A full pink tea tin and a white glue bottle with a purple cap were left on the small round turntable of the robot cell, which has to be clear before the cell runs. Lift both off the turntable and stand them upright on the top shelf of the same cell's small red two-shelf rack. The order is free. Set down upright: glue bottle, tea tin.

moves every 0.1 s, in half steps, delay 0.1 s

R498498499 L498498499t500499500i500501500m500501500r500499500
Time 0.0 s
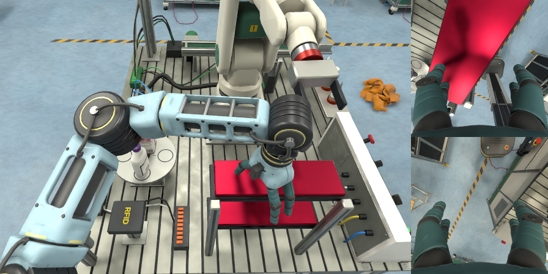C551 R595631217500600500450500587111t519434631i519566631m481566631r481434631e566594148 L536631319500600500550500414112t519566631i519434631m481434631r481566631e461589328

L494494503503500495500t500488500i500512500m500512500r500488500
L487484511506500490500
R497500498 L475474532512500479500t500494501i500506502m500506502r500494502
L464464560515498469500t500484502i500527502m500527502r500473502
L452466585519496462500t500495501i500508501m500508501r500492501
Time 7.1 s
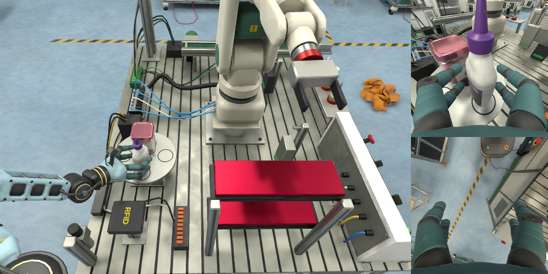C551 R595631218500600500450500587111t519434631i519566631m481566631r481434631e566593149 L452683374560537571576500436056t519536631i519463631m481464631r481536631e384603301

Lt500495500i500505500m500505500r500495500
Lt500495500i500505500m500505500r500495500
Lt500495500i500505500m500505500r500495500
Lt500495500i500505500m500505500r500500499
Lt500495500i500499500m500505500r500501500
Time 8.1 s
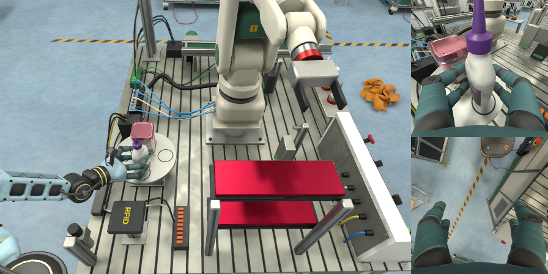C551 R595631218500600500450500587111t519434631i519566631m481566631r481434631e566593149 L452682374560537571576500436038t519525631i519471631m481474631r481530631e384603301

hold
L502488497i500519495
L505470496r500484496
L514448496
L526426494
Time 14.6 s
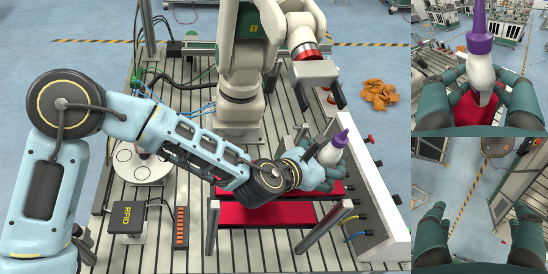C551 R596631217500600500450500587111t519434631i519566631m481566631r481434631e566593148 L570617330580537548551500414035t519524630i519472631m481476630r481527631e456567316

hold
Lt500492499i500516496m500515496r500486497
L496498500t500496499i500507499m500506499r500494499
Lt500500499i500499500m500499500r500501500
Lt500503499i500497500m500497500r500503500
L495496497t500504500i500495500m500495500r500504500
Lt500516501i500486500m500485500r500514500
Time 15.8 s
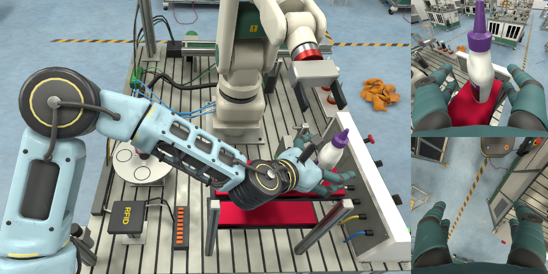C551 R596631217500600500450500587111t519434631i519566631m481566631r481434631e566593148 L567616329580537548551500414100t519559631i519442632m481443632r481558632e453566316

L390488495499484502500t500501500
L382496525496476503500
L386508555495468504500
L394516574494462506500e436500491
L400520584496460507500e450498488
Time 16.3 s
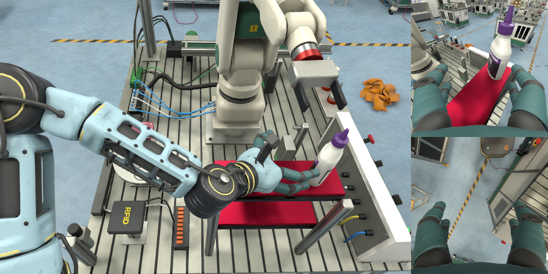C551 R595631217500600500450500587111t519434631i519566631m481566631r481434631e566593148 L544615330573539557562499421108t519562631i519438631m481438631r481562631e435567318

L404522588497458505500e462486478
L403524590495456504500e470488481
L403526590496454503500e476494486
L401532586498454503500e479506497
L397540580498454503500
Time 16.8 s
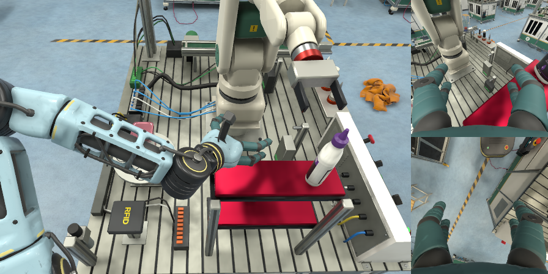C551 R595631217500600500450500587111t519434631i519566631m481566631r481434631e566593148 L523620350551543574582499443108t519562631i519438631m481438631r481562631e424566315

L396550570499456502500
L396562558499460502500
L395572544500464500500
L395578535500470500500
L396582529502474501500
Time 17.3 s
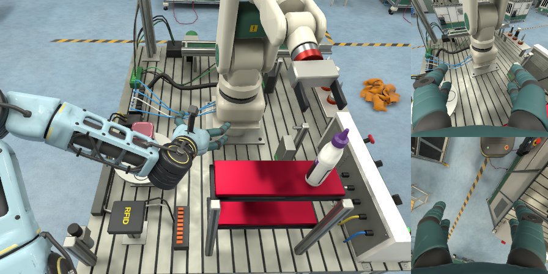C551 R595631218500600500450500587111t519434631i519566631m481566631r481434631e566594149 L503630364529545585595500468108t519562631i519438631m481438631r481562631e419570316

L398586523501476503500
L400590519501478503500
L401594517500480500500
L402594516500482500500
L402594516500482500500
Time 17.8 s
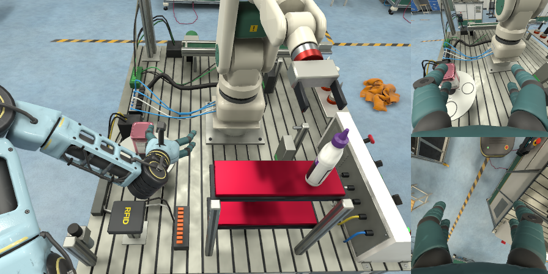C551 R595631217500600500450500587111t519434631i519566631m481566631r481434631e566594149 L479651371512544589599500487108t519562631i519438631m481438631r481562631e417574318

L406594516500484500500
L411594516500484500500
L420586515499486502500
L433576513501490503500
L451562514500492500500
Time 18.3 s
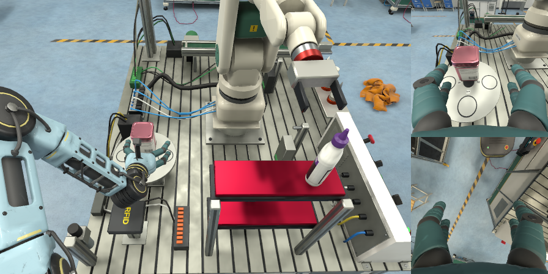C551 R595631218500600500450500587111t519434631i519566631m481566631r481434631e566594149 L459672375501544590600499499108t519562631i519438631m481438631r481562631e416584323

L467548514500494500500
L482528508
hold
L497502498
hold
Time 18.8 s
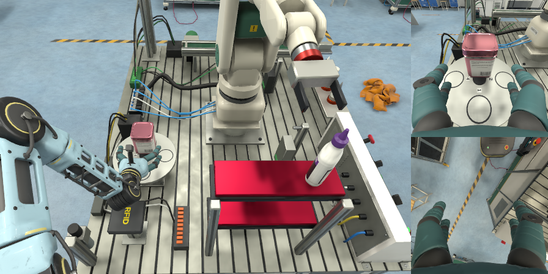C551 R595631218500600500450500587111t519434631i519566631m481566631r481434631e566594149 L452682378498544590600500503108t519562631i519438631m481438631r481562631e415591325

hold
hold
hold
L502498497
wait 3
L497504517t500496500i500504500m500504500r500497500
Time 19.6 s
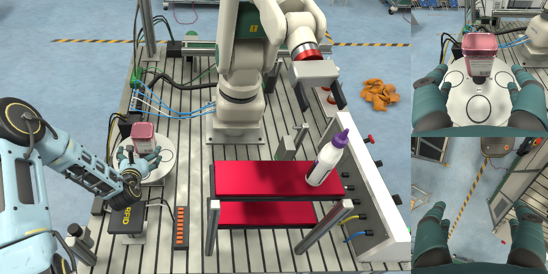C551 R595631218500600500450500587111t519434631i519566631m481566631r481434631e566594149 L452682378498544590600500503108t519562631i519438631m481438631r481562631e415591325

L499510538t500492501i500506501m500506501r500493501
L498516561t500495501i500507502m500508502r500493502
L499520571t500496500i500504500m500504500r500497500
L497518570t500497499i500503499m500503499r500498499
L496516560m500502499
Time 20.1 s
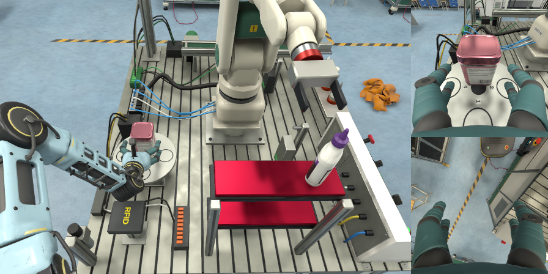C551 R595631217500600500450500587111t519434631i519566631m481566631r481434631e566594149 L452685387497544590600500503095t519556632i519444632m481445632r481556632e415596326

L495512545t500497499i500503499m500503499r500498499
L497506530t500498500i500503500m500503500r500496500
L498502515t500496501i500506501m500505501r500495501
Lt500499500i500501500m500501500r500497500
hold
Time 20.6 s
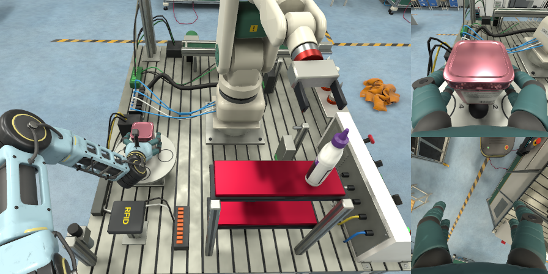C551 R595631218500600500450500587111t519434631i519566631m481566631r481434631e566594149 L452688398497544590600500503087t519551631i519448631m481449631r481553631e414601327

Lt500501500
hold
Lt500494500i500505500m500505500r500496500
Lt500495500
Lt500495500i500505500r500496500
Lt500495500i500505500m500505500r500496500
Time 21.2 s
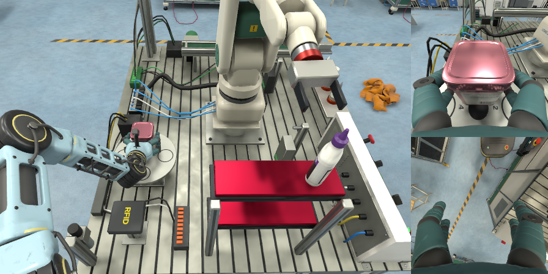C551 R595631218500600500450500587111t519434631i519566631m481566631r481434631e566594149 L452688398498544590600500503078t519547631i519452631m481452631r481548631e414601327

Lt500495500i500505500m500505500r500496500
Lt500495500i500505500m500505500r500496500
Lt500495500i500505500m500505500r500496500
Lt500499500i500501500m500499500r500496500
Lm500499500r500496500
Lr500495500
Lt500499500i500502500m500502500r500499500
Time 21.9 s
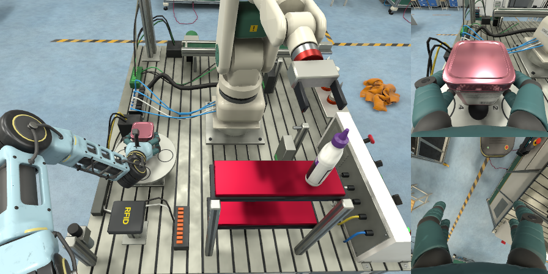C551 R595631218500600500450500587111t519434631i519566631m481566631r481434631e566594149 L452688398498544590600500503069t519542631i519456631m481456631r481542631e414601327

Lt500492500i500513500m500512500r500490500
Lt500486499i500523498m500523498r500480498
Lt500482498i500529496m500528496r500473496
L499494497
L503478495500502500500i500527496
L509456492500506500500
L528430483500514500500
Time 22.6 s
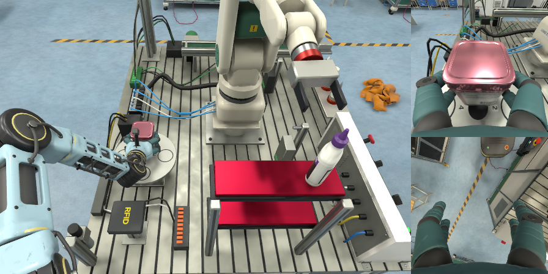C551 R595631218500600500450500587111t519434631i519566631m481566631r481434631e566594149 L452686398498544590600500502065t519540631i519458631m481458631r481540631e414600327

L549410475502522501500
L568402465502530501500
L581404458500536500500
L590410454500542500500e503432467
L593414454501544498500e498440467
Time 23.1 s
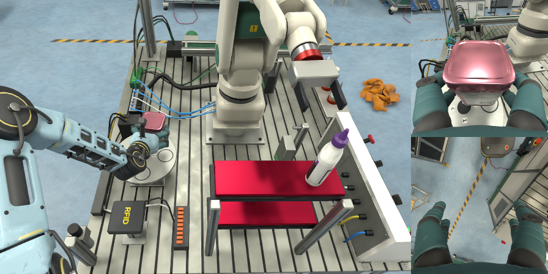C551 R595631218500600500450500587111t519434631i519566631m481566631r481434631e566594149 L463670393513544589599500485065t519540631i519458631m481458631r481540631e417583323

L595416453501546498500
L595418450501546498500
L595418450500546500500
L593414449500546500500
L590410450500548500500
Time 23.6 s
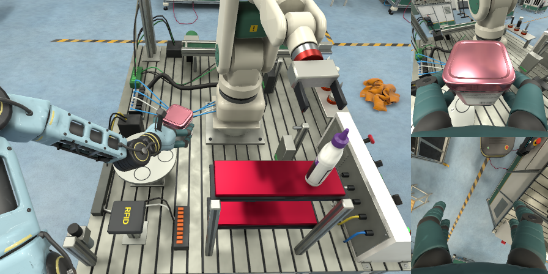C551 R595631218500600500450500587111t519434631i519566631m481566631r481434631e566593149 L487650381544544578587500451065t519540631i519458631m481458631r481540631e417570315

L586404450501548498500
L581402447501546498500
L577400445503546499500
L576404439503546499500
L577408433501546498500
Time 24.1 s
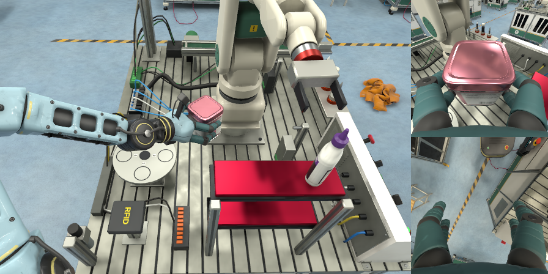C551 R595631218500600500450500587111t519434631i519566631m481566631r481434631e566593149 L506630370568544558565500424065t519540631i519458631m481458631r481540631e415562306

L579420425500546500500
L581434417500546500500
L585450410501548498500
L587464407501548498500
L588478405501546498500
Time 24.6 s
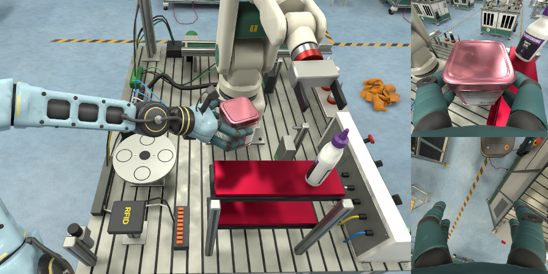C551 R595631217500600500450500587111t519434631i519566631m481566631r481434631e566593149 L524616352584545532536500407065t519540631i519458631m481458631r481540631e414561304

L585490406499544497500
L576500414499540497500
L563510425499534497500
L544516447499524497500
L527520465499516497500
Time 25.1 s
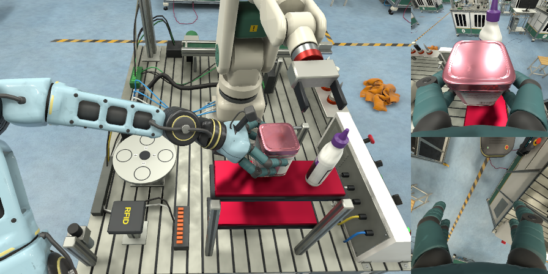C551 R596631218500600500450500587111t519434631i519566631m481566631r481434631e566593148 L542616334589544506507500400065t519540631i519458631m481458631r481540631e421566313

L514514480
L503506490
hold
hold
hold
